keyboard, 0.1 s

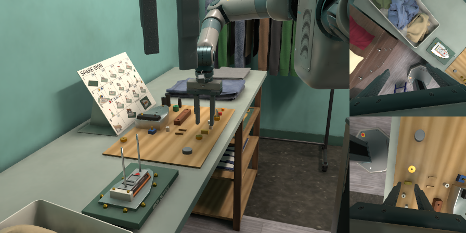R 96 507 1268, 0 100 0, -94 0 35, 46. L -15 95 527, 0 100 0, -41 0 91, 128. Base. Camera 565, -2 35 94, 100 4 0

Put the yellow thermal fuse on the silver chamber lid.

R> f3
